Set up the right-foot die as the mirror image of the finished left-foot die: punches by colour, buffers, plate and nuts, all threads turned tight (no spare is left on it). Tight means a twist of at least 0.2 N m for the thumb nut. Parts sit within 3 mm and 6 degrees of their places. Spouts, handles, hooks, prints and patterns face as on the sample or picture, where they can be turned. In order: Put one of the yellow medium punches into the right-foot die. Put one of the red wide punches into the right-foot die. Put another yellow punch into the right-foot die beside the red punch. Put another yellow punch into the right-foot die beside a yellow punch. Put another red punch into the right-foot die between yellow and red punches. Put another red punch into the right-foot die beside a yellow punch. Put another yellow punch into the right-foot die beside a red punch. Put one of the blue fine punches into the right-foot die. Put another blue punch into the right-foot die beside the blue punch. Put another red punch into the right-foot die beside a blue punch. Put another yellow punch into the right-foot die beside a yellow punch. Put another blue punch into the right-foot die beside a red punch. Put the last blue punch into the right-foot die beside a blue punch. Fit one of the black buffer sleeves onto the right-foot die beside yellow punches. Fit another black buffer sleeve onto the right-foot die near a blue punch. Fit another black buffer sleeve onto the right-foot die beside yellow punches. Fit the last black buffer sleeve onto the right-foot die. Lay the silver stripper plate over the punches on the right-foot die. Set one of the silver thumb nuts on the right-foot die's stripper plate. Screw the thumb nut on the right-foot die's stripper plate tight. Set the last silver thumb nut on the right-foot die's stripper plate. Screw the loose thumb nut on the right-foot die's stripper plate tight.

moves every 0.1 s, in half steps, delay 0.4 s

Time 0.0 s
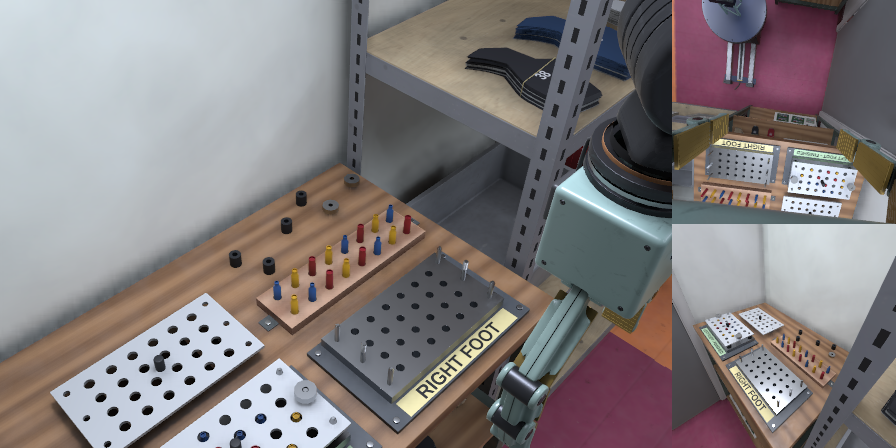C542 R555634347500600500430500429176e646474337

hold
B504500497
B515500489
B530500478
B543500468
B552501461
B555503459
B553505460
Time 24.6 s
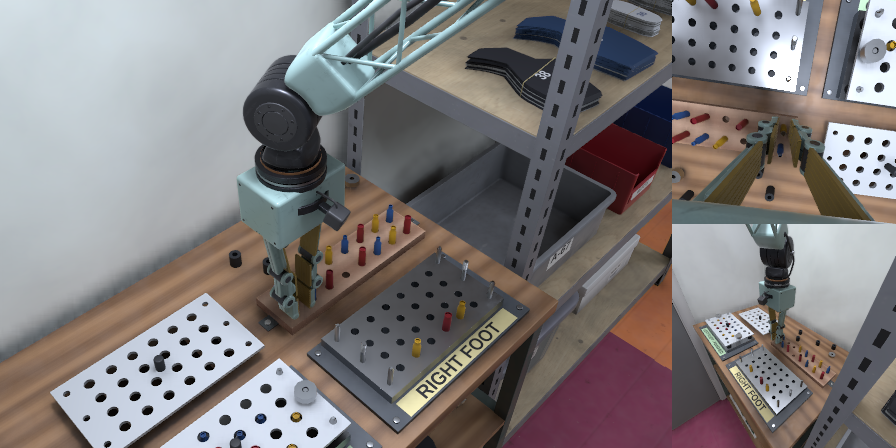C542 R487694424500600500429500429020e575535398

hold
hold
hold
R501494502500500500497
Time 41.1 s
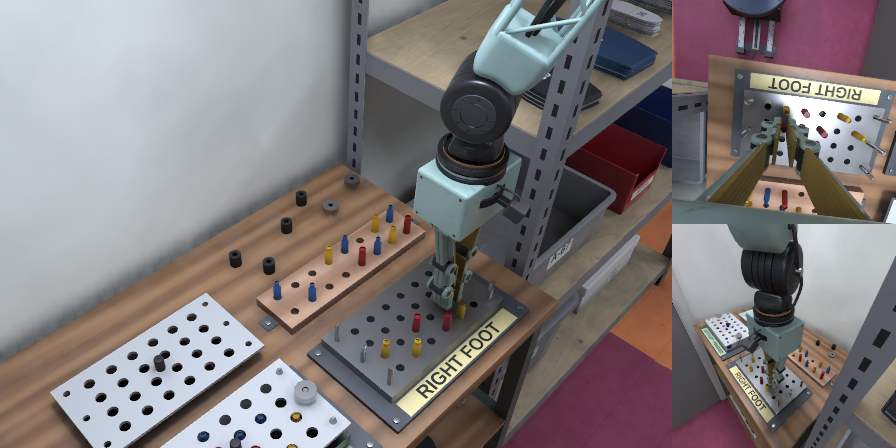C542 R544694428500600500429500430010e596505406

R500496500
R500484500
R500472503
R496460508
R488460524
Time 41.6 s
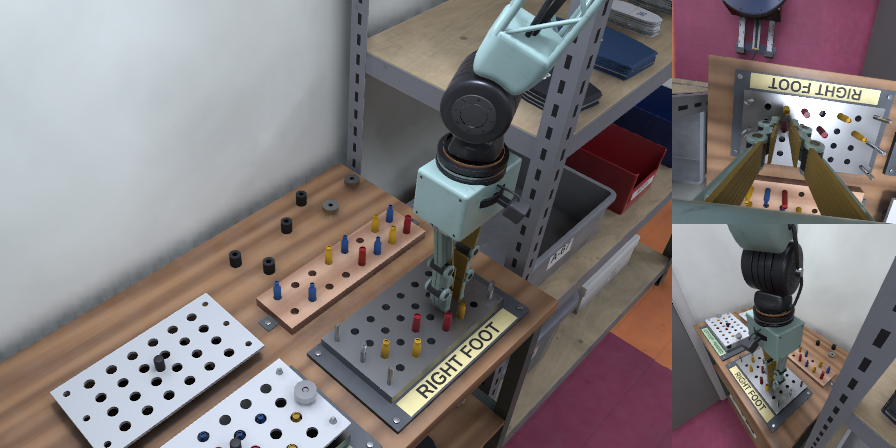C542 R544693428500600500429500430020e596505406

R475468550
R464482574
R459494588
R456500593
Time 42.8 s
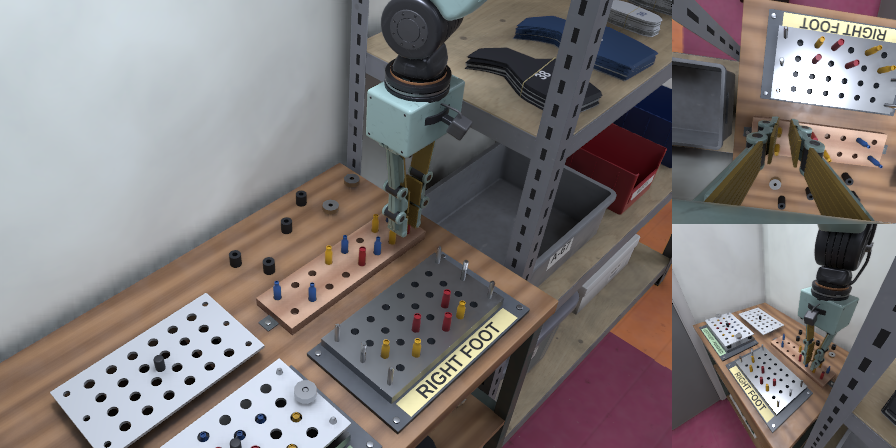C542 R528686461501600498429500430020e597516424

R502514499
hold
hold
hold
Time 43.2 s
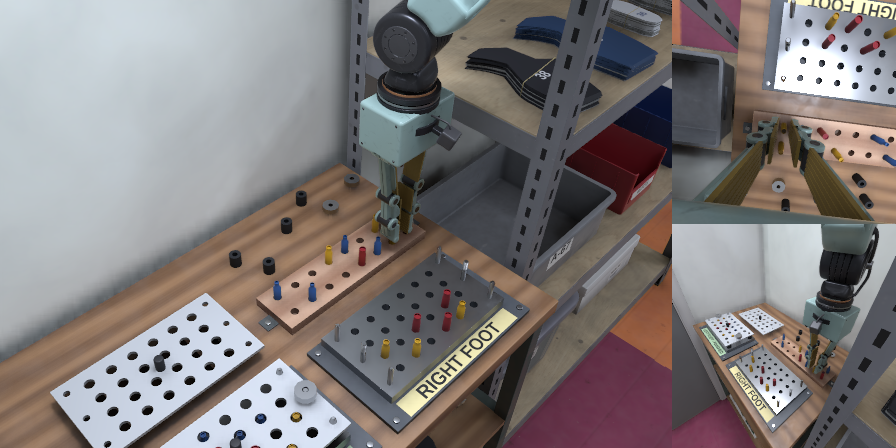C542 R527694463501600499429500430020e594521425

R500500500500500500490
hold
hold
R499500498500500500497
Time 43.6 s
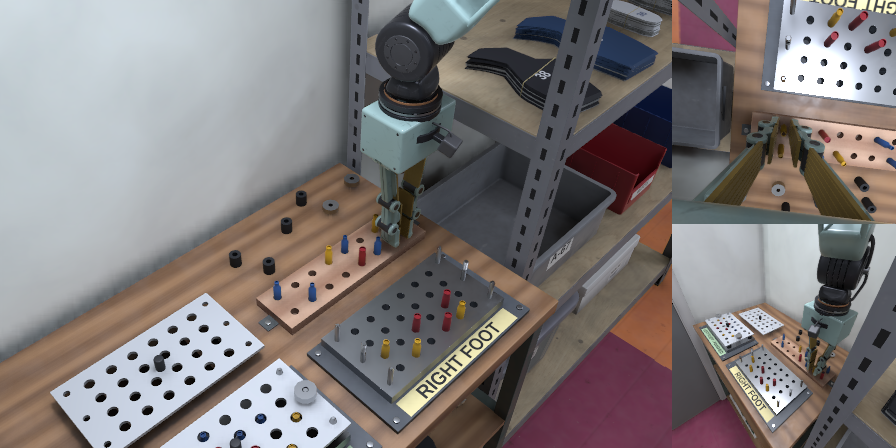C542 R527695463500600500429500430020e594521425

hold
hold
R500494500
R500482500
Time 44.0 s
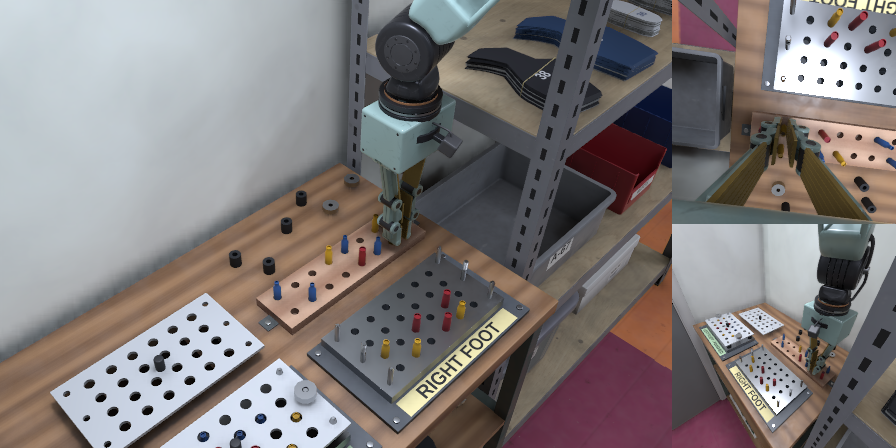C542 R527695463500600500429500430011e594521425

R502468499
R505458494
R517456479
R535462457
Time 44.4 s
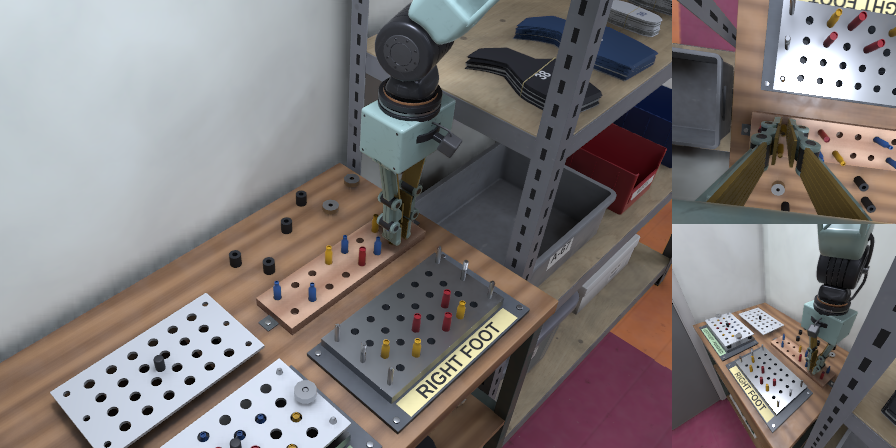C542 R527693463500600500429500430010e595520424

R552474437
R561482425
R563488421
R563494421
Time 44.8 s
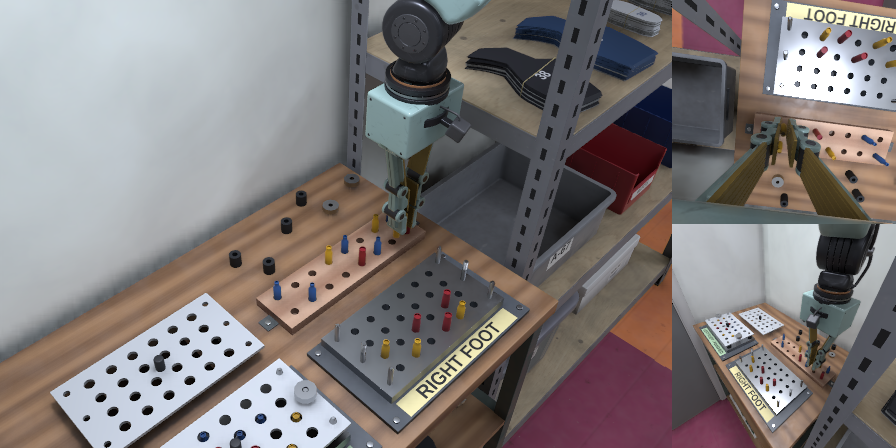C542 R531685458499600500429500430010e599511421

R559502426
R549512439
R532524460
R515530481
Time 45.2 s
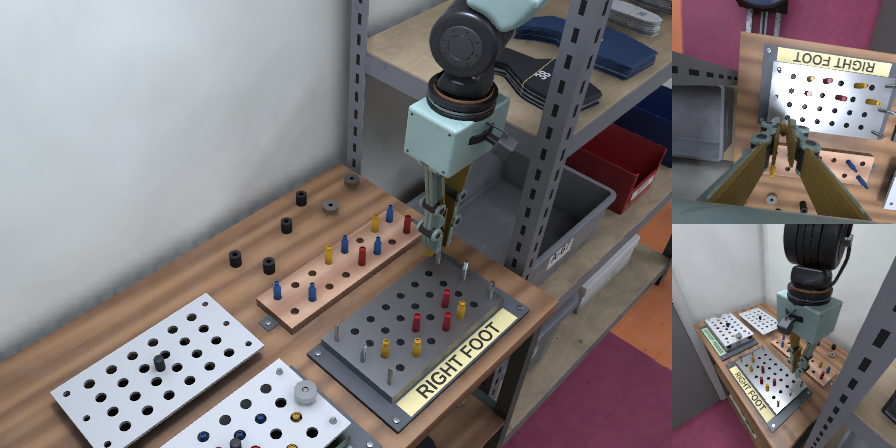C542 R545682440498600501429500430010e604499411

R505526494
R500514500
hold
hold
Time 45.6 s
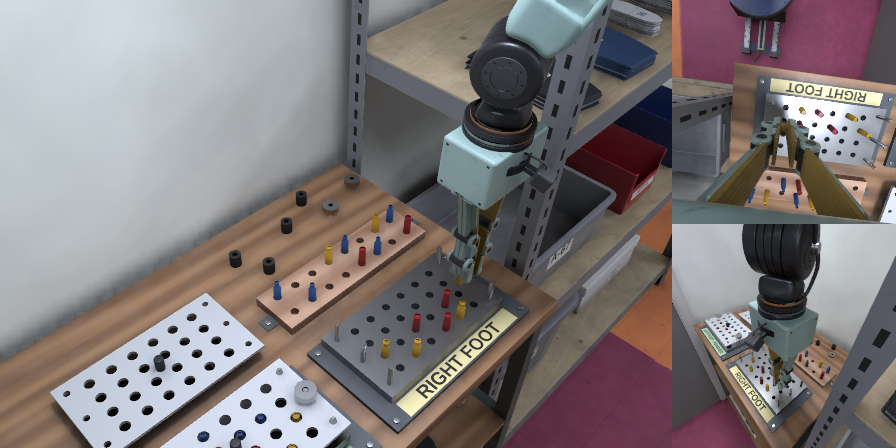C542 R551686433499600501429500430010e604498408

hold
R500508500
R500514500
R500520500
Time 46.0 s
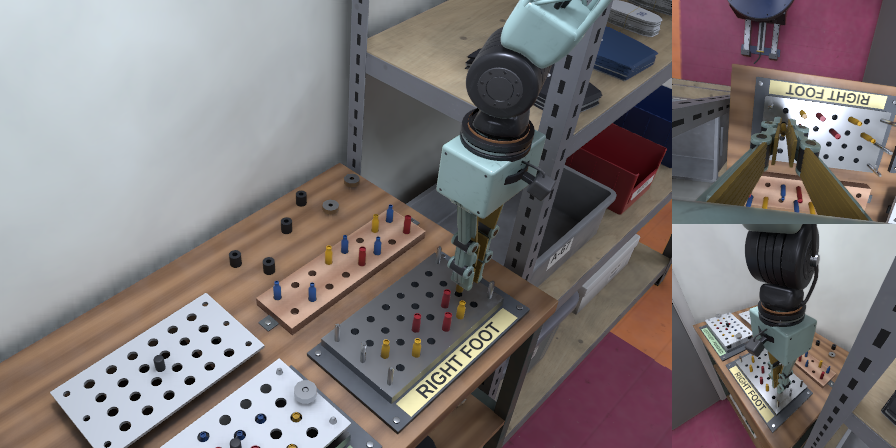C542 R551688433500600500429500430010e603500409

R500520500
R500520500
R500518500
R500510500
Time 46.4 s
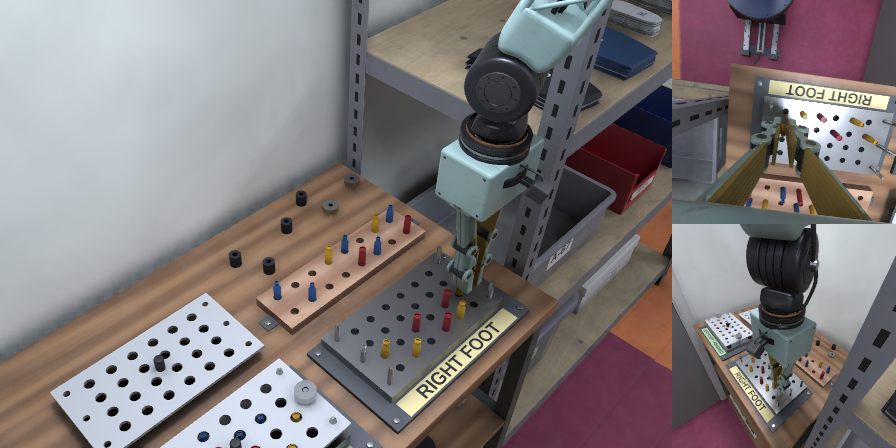C542 R551690433500600500429500430011e601501409

hold
hold
R500502500500498500509
hold
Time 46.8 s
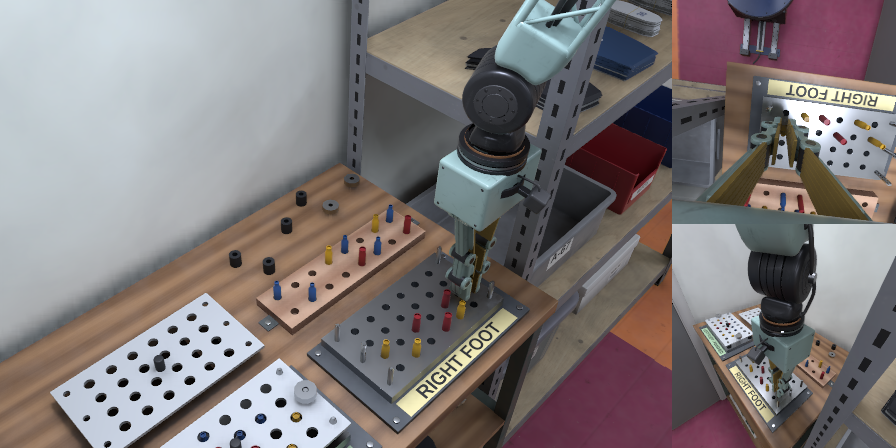C542 R551694433500600500429500430011e600504410

R500502500500500500500
hold
R500498500
R500486500
R499472498
